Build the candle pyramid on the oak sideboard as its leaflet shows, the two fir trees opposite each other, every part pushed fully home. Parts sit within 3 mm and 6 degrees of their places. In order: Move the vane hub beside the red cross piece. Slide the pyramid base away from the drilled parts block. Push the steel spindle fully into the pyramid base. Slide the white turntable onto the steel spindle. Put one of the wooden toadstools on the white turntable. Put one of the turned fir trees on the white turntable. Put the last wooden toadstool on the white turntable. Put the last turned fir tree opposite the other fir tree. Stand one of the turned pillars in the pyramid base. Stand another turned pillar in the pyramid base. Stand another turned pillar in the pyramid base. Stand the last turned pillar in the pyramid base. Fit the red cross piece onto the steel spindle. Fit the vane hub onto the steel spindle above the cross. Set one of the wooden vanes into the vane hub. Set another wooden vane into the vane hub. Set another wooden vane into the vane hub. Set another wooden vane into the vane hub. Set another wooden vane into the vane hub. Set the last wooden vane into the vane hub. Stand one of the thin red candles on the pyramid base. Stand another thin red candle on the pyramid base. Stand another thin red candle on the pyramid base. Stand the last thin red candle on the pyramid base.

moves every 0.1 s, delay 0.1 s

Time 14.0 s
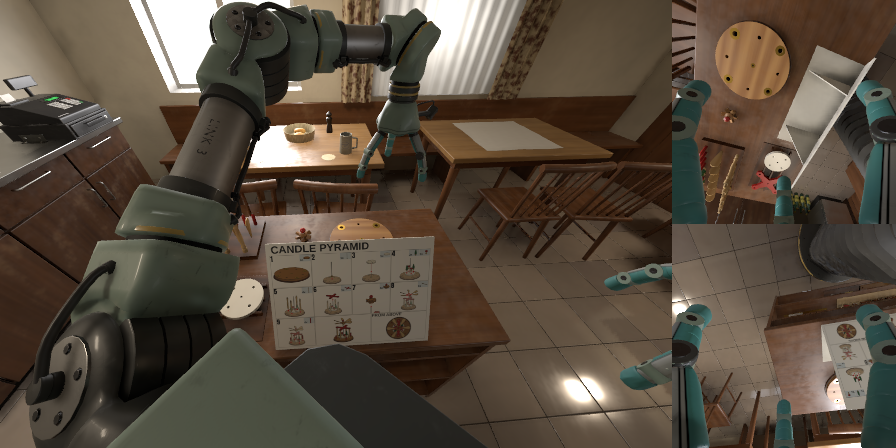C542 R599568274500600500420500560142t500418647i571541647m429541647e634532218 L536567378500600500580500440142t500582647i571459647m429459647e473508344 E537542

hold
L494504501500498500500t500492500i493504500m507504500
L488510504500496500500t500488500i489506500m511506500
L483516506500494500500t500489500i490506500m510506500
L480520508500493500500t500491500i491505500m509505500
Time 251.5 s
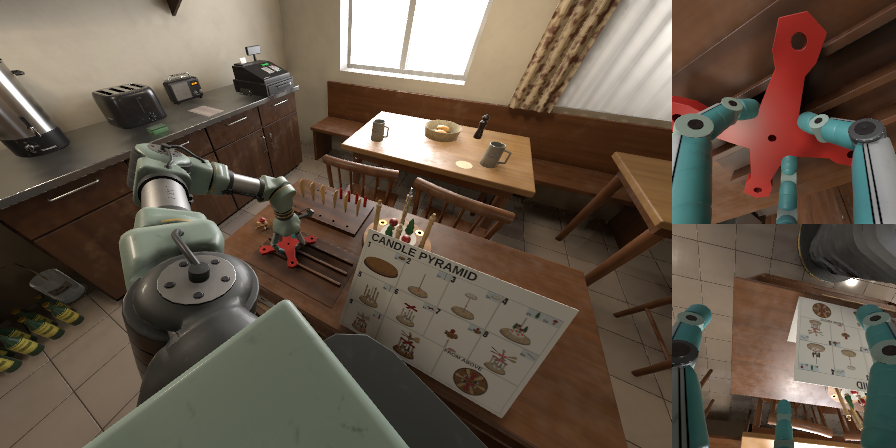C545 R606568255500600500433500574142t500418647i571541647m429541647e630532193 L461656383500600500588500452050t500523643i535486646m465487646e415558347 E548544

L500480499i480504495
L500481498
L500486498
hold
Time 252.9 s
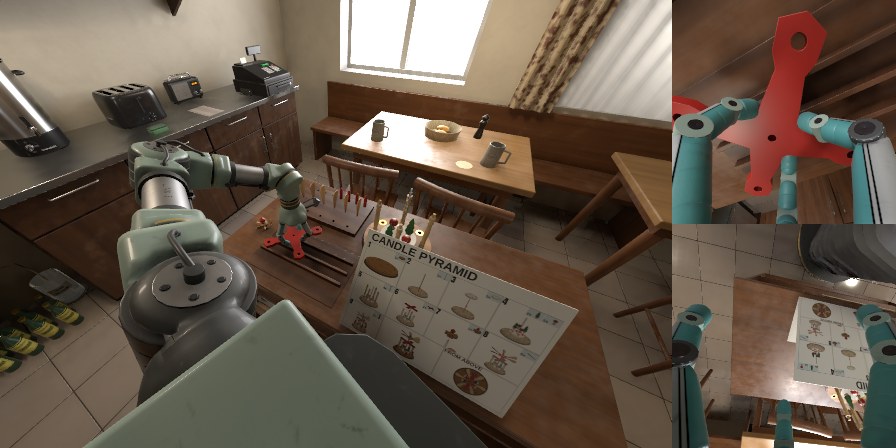C545 R606568255500600500433500574142t500418647i571541647m429541647e630532193 L469646386500600500590500456050t500523643i535486646m465487646e417557348 E548544

L553465512500490500500e537497521
L552464511500490500500
L551462510500490500500
L550461510500490500500
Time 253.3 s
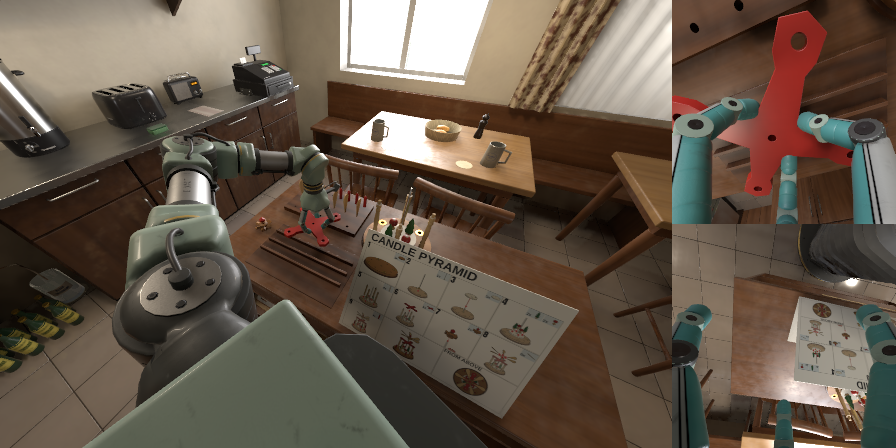C545 R606568255500600500433500574142t500418647i571541647m429541647e630532193 L488634390500600500594500467050t500523643i535486646m465487646e429557355 E548544

L550460509500489500500
L550459508501489500500i479503495
L550459507501488500500m521503494
L549458506501488500500
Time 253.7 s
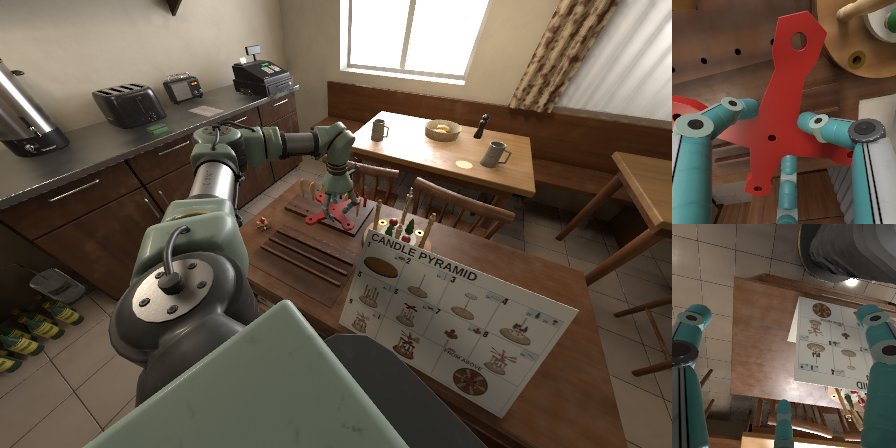C545 R606568255500600500433500574142t500418647i571541647m429541647e630532193 L506621394500600500598500479050t500523643i535486646m465487646e443554361 E548544

L549458504500487500500
L549457503500487500500
L549458501500487500500
L550459500500486500500
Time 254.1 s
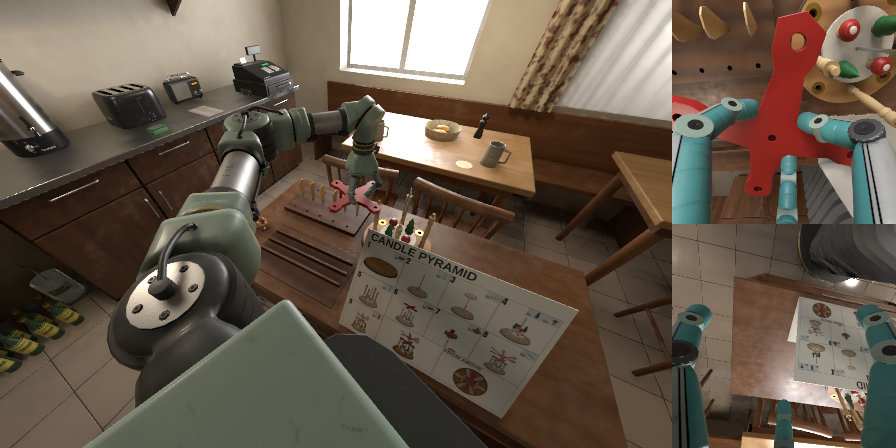C545 R606568255500600500433500574142t500418647i571541647m429541647e630532193 L523607396500600500600500495050t500523643i535486646m465487646e460548364 E548544

L552463497501484501500
L555467495501483501500
L557474491501482500500
L557483487500482500500
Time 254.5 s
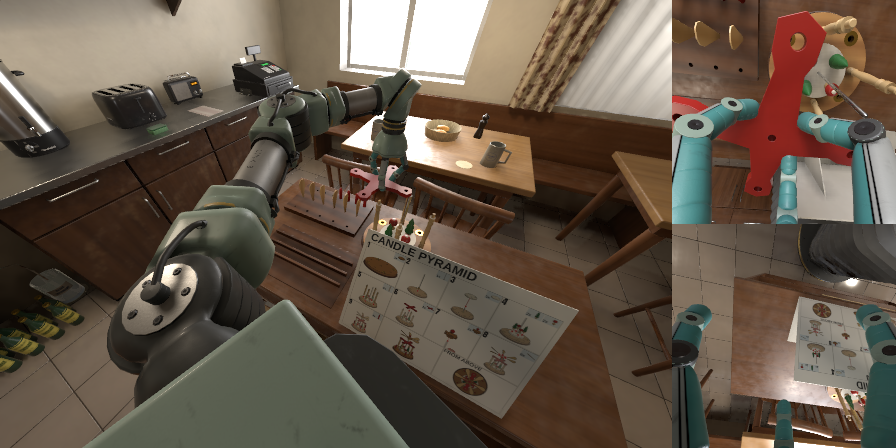C545 R606568255500600500433500574142t500418647i571541647m429541647e630532193 L541594396499600500599501514050t500523643i535486646m465487646e479541363 E548544

L550494486500484500500
L538506488500488500500
L522511492501492500500
hold
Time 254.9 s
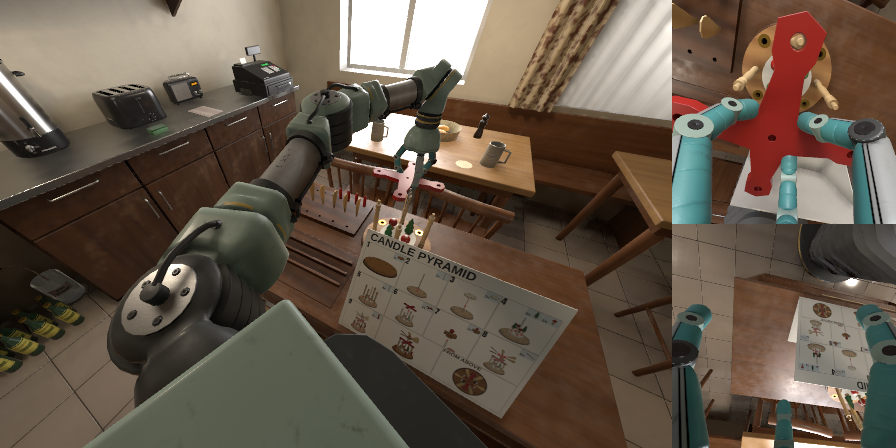C545 R606568255500600500433500574142t500418647i571541647m429541647e629532193 L559591392499600499594501533050t500523643i535486646m465487646e498539358 E548544

hold
L498499499
hold
hold
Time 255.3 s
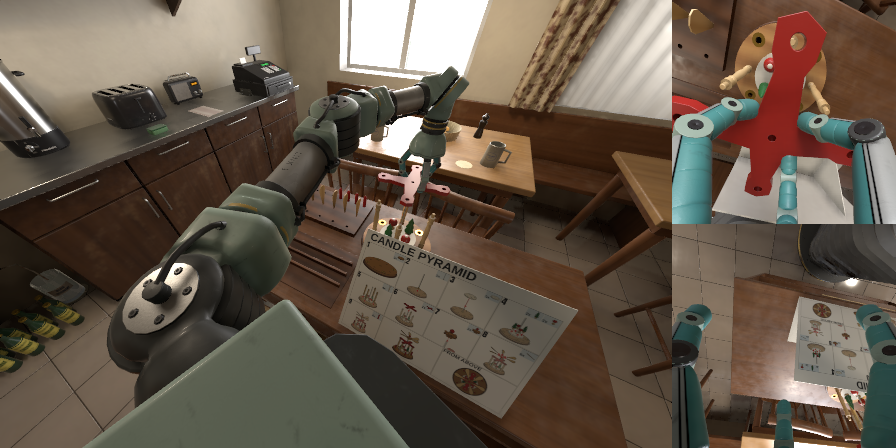C545 R606568255500600500433500574142t500418647i571541647m429541647e630532193 L562593391499600500593501536050t500523643i535486646m465487646e500540357 E548544

hold
L500499499499500500500
L499500499498500500500
L499502498
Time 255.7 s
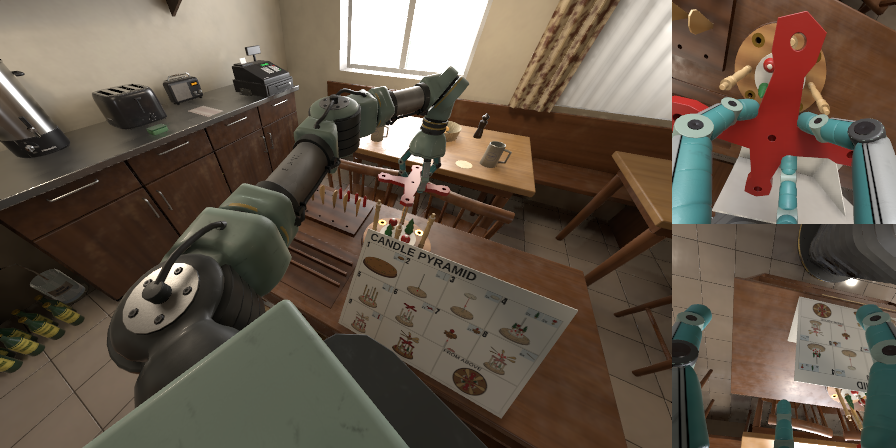C545 R606568255500600500433500574142t500418647i571541647m429541647e629532193 L562593392499600500593501536050t500523643i535486646m465487646e501540357 E548544

L499503498
L499504498
L499504498
L499503498i479503495m522503494
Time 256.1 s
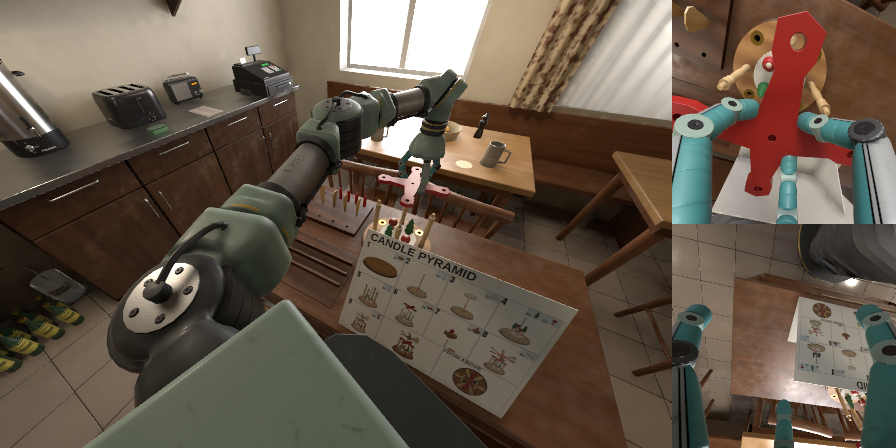C545 R606568255500600500433500574142t500418647i571541647m429541647e629532193 L562595392499600498593502536050t500523643i535486646m465487646e502541357 E548544

L499503498
L498503498
L498503498
hold
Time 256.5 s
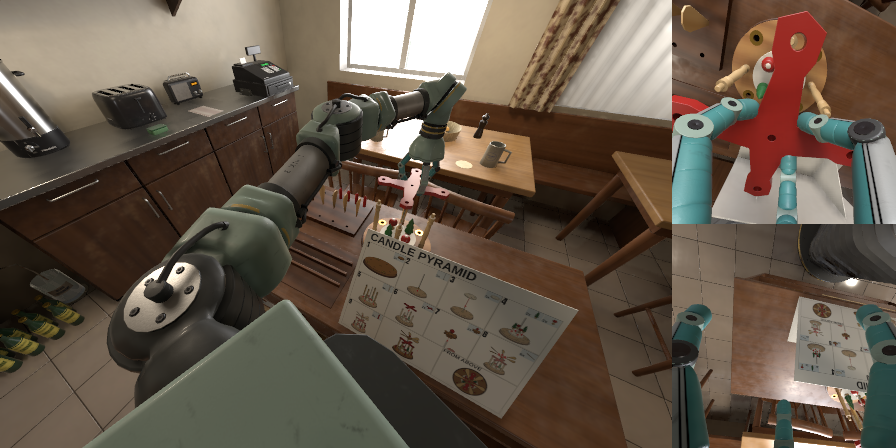C545 R606568255500600500433500574142t500418647i571541647m429541647e629532193 L563596391499600498593502536050t500523643i535486646m465486646e501542357 E548544

L499500499
hold
hold
hold
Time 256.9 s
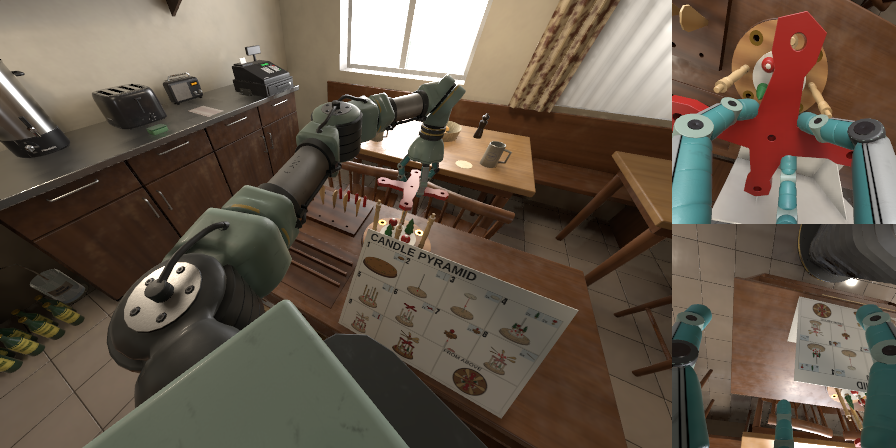C545 R606568255500600500433500574142t500418647i571541647m429541647e629532193 L562597392499600498593502536050t500523643i535486646m465486646e501543357 E548544

hold
hold
L498498498i479502495
L497498498
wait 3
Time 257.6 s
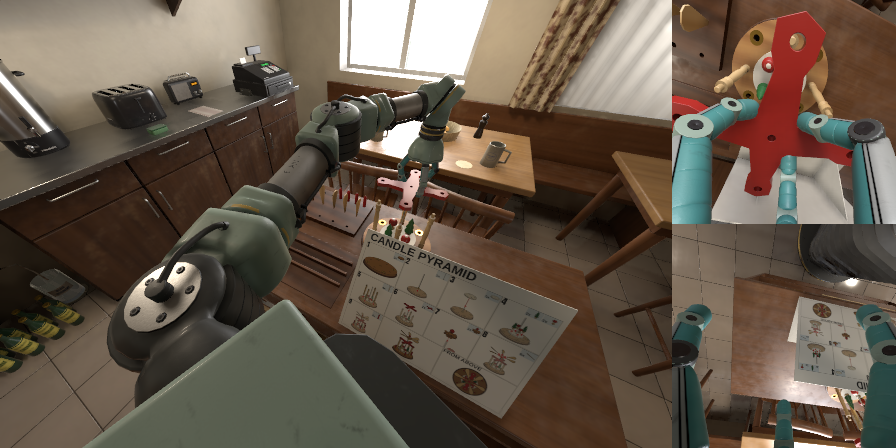C545 R606568255500600500433500574142t500418647i571541647m429541647e629532193 L562597392499600498593502536050t500523643i535486646m465486646e501543357 E548544

L499508499
L499519499
L499528498
L499529498
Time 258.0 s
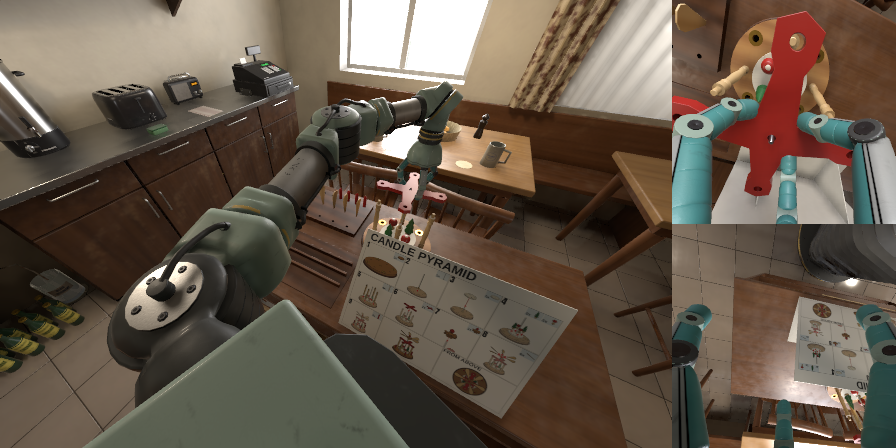C545 R606568255500600500433500574142t500418647i571541647m429541647e629532193 L562601392499600498593502536050t500523643i535486646m465486646e501544358 E548544

L499528498
L498524498501500500500
L498515498
hold
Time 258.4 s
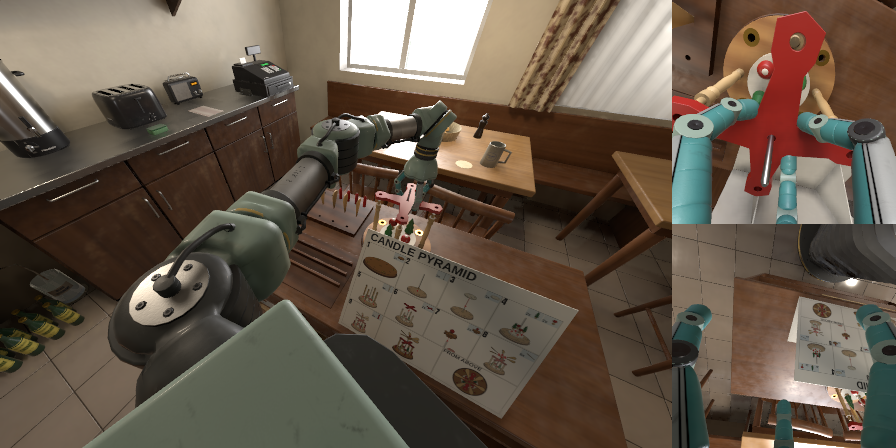C545 R606568255500600500433500574142t500418647i571541647m429541647e629532193 L562612391499600499593502536050t500523643i535486646m465486646e500551358 E548544

hold
L499499498m522503494
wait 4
L499498499499501500500
L499500499
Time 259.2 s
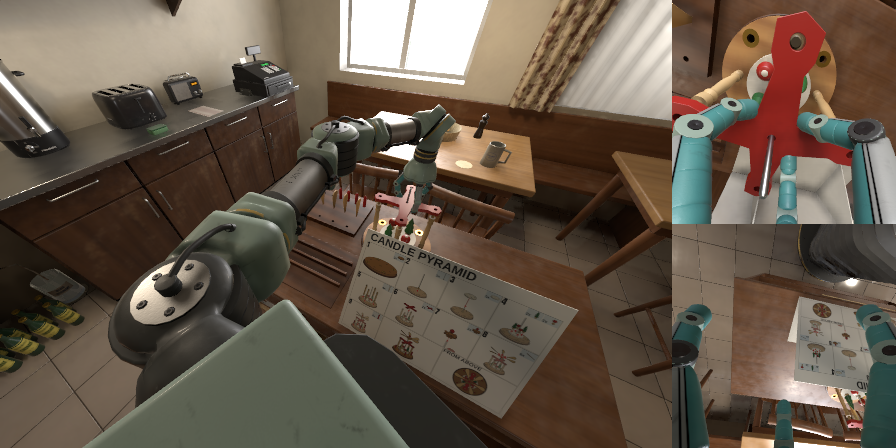C545 R606568255500600500433500574142t500418647i571541647m429541647e629532193 L562613391499600499593501536050t500523643i535486646m465486646e500552358 E548544

L499502499
L499504498
L499504498
L499504498
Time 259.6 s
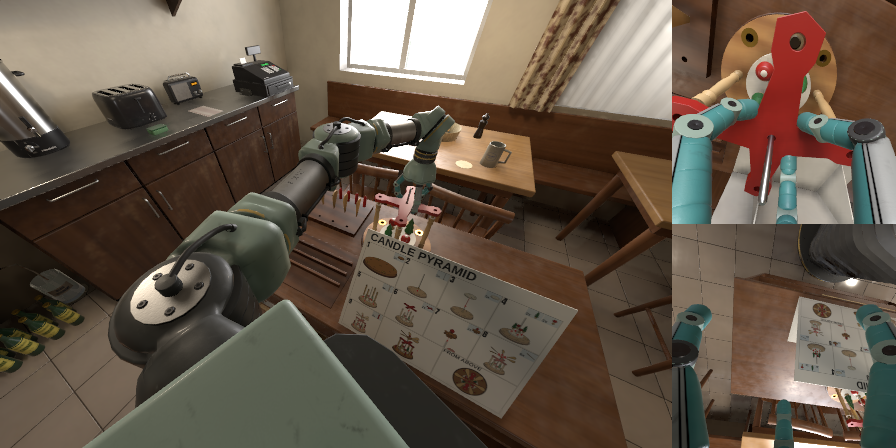C545 R606568255500600500433500574142t500418647i571541647m429541647e629532193 L562614392499600498593502536050t500523643i535486646m465486646e501552358 E548544

L498503499
hold
hold
L499499498
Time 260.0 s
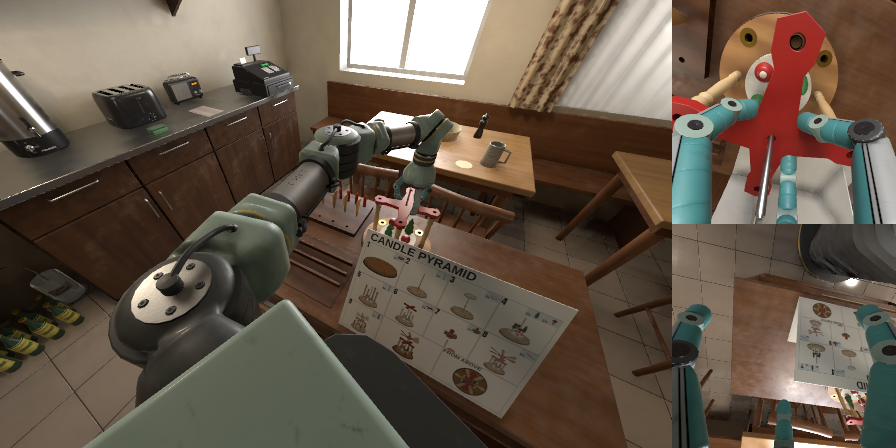C545 R606568255500600500433500574142t500418647i571541647m429541647e629532193 L562615392499600498593502535050t500523643i535485646m465486646e501553358 E548544

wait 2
L499500498
L499502498
L498504499
L498504499
